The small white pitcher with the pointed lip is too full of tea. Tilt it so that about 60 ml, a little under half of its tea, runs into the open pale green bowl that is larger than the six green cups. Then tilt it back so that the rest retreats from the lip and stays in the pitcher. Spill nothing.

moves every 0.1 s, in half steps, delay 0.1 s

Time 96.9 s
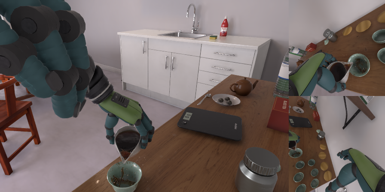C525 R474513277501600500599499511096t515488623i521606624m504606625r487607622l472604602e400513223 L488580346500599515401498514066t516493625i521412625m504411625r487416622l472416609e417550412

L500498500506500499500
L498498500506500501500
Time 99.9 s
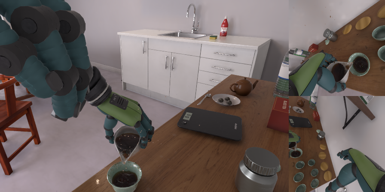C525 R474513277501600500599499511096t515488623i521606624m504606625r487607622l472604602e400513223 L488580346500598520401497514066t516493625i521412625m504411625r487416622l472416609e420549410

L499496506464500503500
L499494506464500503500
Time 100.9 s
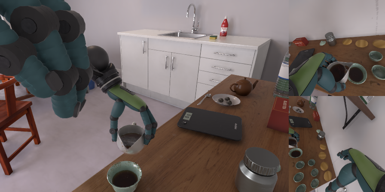C525 R474513277501600500599499511096t515488623i521606624m504606625r487607622l472604602e400513223 L490578347495594467401499512066t516493625i521412625m504411625r487416622l472416609e407551423

L540498505500480500500
L545498508500476500500
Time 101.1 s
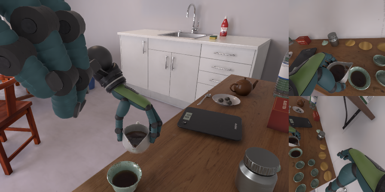C525 R474513277501600500599499511096t515488623i521606624m504606625r487607622l472604602e400513223 L494577347498594465400499504066t515493625i521412625m504411625r487416622l472416609e408551421

L553498511500474500500
L561498513500470500500
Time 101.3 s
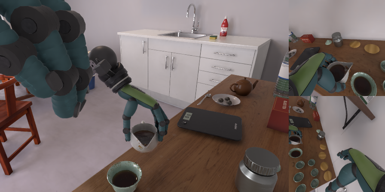C525 R474513277501600500599499511096t515488623i521606624m504606625r487607622l472604602e400513223 L500577348501594465400499494066t515493625i521412625m504411625r487416622l472416609e410552418

L565496512500468500500
L569498512502468498500
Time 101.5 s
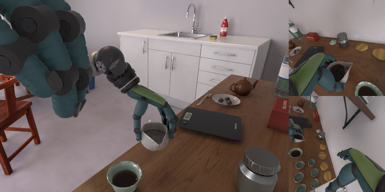C525 R474513277501600500599499511096t515488623i521606624m504606625r487607622l472604602e400513223 L507577350505594465402499483066t515493625i521412625m504411625r487416622l472416609e413553413

L573498512502468498500
L579498513500468500500
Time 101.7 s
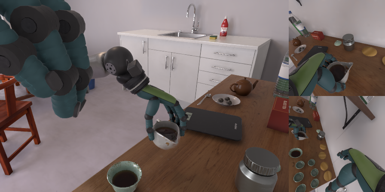C525 R474513277501600500599499511096t515488623i521606624m504606625r487607622l472604602e400513223 L515577352510594467404499471066t515493625i521412625m504411625r487416622l472416609e417553408

L581500515500470500500t501469495
L581502515500472500500
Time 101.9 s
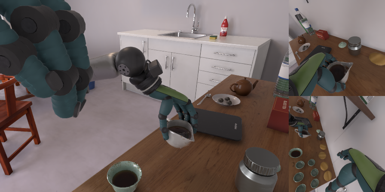C525 R474513277501600500599499511096t515488623i521606624m504606625r487607622l472604602e400513223 L524577353513594467408499460066t515493625i521412625m504411625r487416622l472416609e421551402

L577502513500474498500
L567508512502478498500
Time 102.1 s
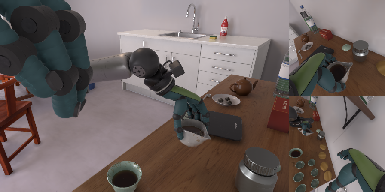C525 R474513277501600500599499511096t515488623i521606624m504606625r487607622l472604602e400513223 L531578354515594468412498453066t516493625i521412625m504411625r487416622l472416609e427549396

L555518511502484500500
L539534507500488500500
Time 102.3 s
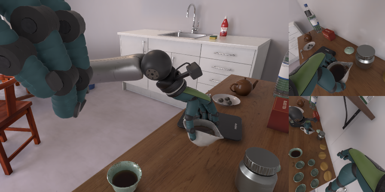C525 R474513277501600500599499511096t515488623i521606624m504606625r487607622l472604602e400513223 L539579356518594470416499445066t516493624i521412625m504411625r487416622l472416609e431545390

L528544504500490498500
L514548503
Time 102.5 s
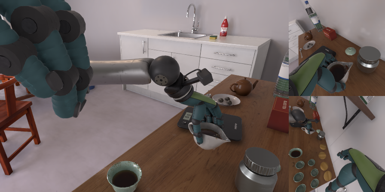C525 R474513277501600500599499511096t515488623i521606624m504606625r487607622l472604602e400513223 L544584357519594471419499441066t516493624i521412625m504411625r487416622l472416609e434543385

L506544501
L502538502
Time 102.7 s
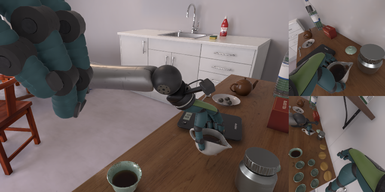C525 R474513277501600500599499511096t515488623i521606624m504606625r487607622l472604602e400513223 L545589357520594471420499440066t516493624i521412625m504411625r487416622l472416609e434543383

L500528500
L500518500
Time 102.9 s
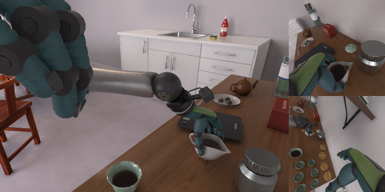C525 R474513277501600500599499511096t515488623i521606624m504606625r487607622l472604602e400513223 L546593357520594472420499440066t516493624i521412625m504411625r487416622l472416609e434543381

L500514500t501477498i500513500m500508499r501503500
L500506500500498500500t500492500i500504500m500503500r500501500
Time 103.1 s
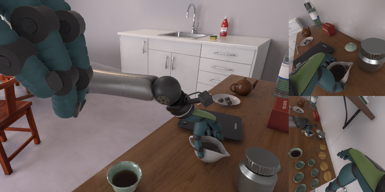C525 R474513277501600500599499511096t515488623i521606624m504606625r487607622l472604602e400513223 L546595357521594472420499440066t516493624i521412625m504411625r487416622l472416609e434543381

L498504500t500501500i500499500m500499500r500499500
Lt499501500i500499500r500498500l500498500
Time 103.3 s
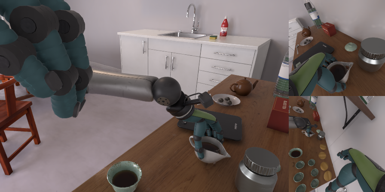C525 R474513277501600500599499511096t515488623i521606624m504606625r487607622l472604602e400513223 L546595357521594472421499439068t516494625i521412625m503410625r487416622l472416609e434543380

L500504500t500501500i500498500m500498500r500497500l500497500
Lt500501500i500498500m500497500r500497500l500498500
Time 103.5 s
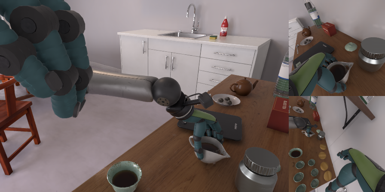C525 R474513277501600500599499511096t515488623i521606624m504606625r487607622l472604602e400513223 L545595357521594472421499439071t516496624i521411625m503409625r487414622l472415609e434543380

Lt500506500i500494500m500494500r500493500l500494499
Lt499511500i500490500m500489500r500487500l500488496
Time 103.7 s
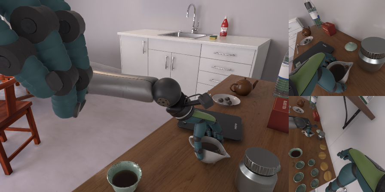C525 R474513277501600500599499511096t515488623i521606624m504606625r487607622l472604602e400513223 L546596357521594472421499439073t516496624i521409625m503408625r487413622l472413609e434543380

Lt499514499i500487499m500487500r501487500l500485494
L500498500t499511498i500490499r501487500l500488494
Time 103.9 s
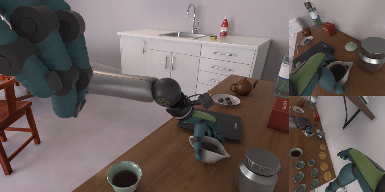C525 R474513277501600500599499511096t515488623i521606624m504606625r487607622l472604602e400513223 L546596357521594472421499439087t515504625i521402625m503401626r487404622l472405607e434543380

L500494502
L500492502r500495500
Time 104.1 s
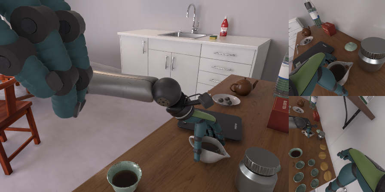C525 R474513277501600500599499511096t515488623i521606624m504606625r487607622l472604602e400513223 L546595357521594472421499439096t515511623i521395624m503394626r488397622l472397603e434543380

L498484504t500501500m501500500e501496514
L496470504
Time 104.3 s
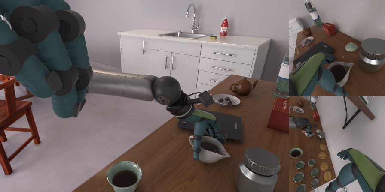C525 R474513277501600500599499511096t515488623i521606624m504606625r487607622l472604602e400513223 L545594357521594472421499439096t515512623i521394624m503394626r488394622l472396602e434543381

L493454507
L491440507
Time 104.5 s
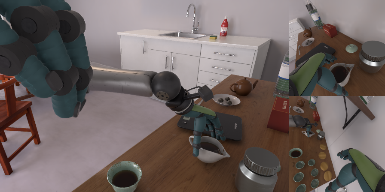C525 R474513277501600500599499511096t515488623i521606624m504606625r487607622l472604602e400513223 L545590358521594472421499439096t515512623i521395624m504394626r488393622l472396602e434543383

L487434509
L479436510
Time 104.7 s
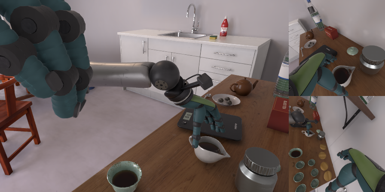C525 R474513277501600500599499511096t515488623i521606624m504606625r487607622l472604602e400513223 L544583359521594472421500439096t515512623i521395624m504394626r488393622l472396602e434543385

L471446508
L469460505
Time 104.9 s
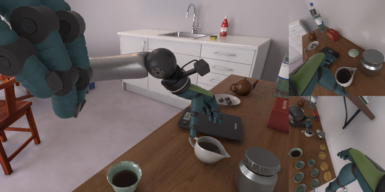C525 R474513277501600500599499511096t515488623i521606624m504606625r487607622l472604602e400513223 L541576360521594472421500439096t515512623i521395624m504394626r488393622l472396602e433543389

L476474502
L482486502
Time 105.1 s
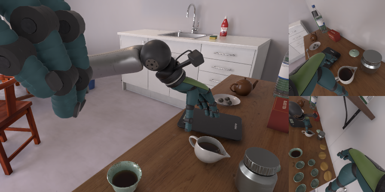C525 R474513277501600500599499511096t515488623i521606624m504606625r487607622l472604602e400513223 L538572360521594472421500439096t515512623i521395624m504394626r488393622l472396602e431544392

L490492501
hold
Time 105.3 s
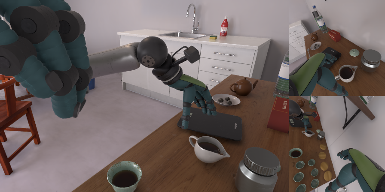C525 R474513277501600500599499511096t515488623i521606624m504606625r487607622l472604602e400513223 L537571360521594472421500439096t515512623i521395624m504394626r488393622l472396602e431545393

hold
hold
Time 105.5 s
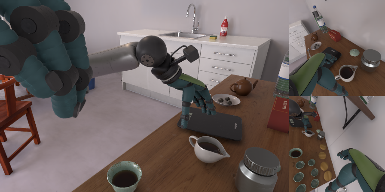C525 R474513277501600500599499511096t515488623i521606624m504606625r487607622l472604602e400513223 L536571360521594472421499439096t515512623i521395624m504394626r488393622l472396602e430545393

hold
hold
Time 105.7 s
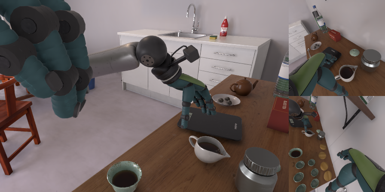C525 R474513277501600500599499511096t515488623i521606624m504606625r487607622l472604602e400513223 L536571360521594472421499439096t515512623i521395624m504394626r488393622l472396602e430545393

hold
hold
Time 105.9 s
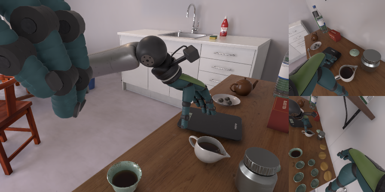C525 R474513277501600500599499511096t515488623i521606624m504606625r487607622l472604602e400513223 L536571360521594472421499439096t515512623i521395624m504394626r488393622l472396602e430545393

hold
hold
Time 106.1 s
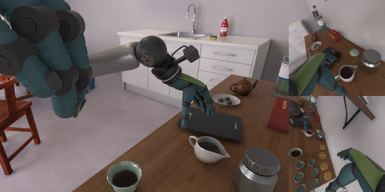C525 R474513277501600500599499511096t515488623i521606624m504606625r487607622l472604602e400513223 L536571360521594472421499439096t515512623i521395624m504394626r488393622l472396602e430545393

hold
hold
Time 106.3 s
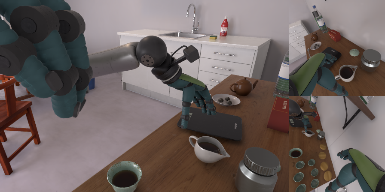C525 R474513277501600500599499511096t515488623i521606624m504606625r487607622l472604602e400513223 L536571360521594472421499439096t515512623i521395624m504394626r488393622l472396602e430545393

hold
hold
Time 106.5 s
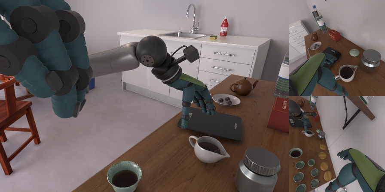C525 R474513277501600500599499511096t515488623i521606624m504606625r487607622l472604602e400513223 L536571360521594472421499439096t515512623i521395624m504394626r488393622l472396602e430545393

hold
hold
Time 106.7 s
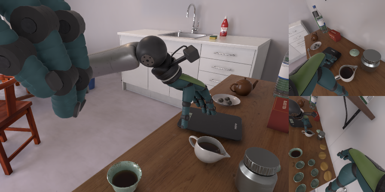C525 R474513277501600500599499511096t515488623i521606624m504606625r487607622l472604602e400513223 L536571360521594472421499439096t515512623i521395624m504394626r488393622l472396602e430545393

hold
hold
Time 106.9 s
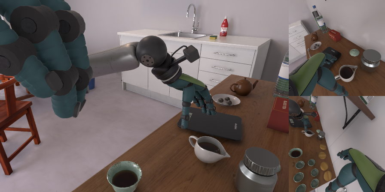C525 R474513277501600500599499511096t515488623i521606624m504606625r487607622l472604602e400513223 L536571360521594472421499439096t515512623i521395624m504394626r488393622l472396602e430545393

done
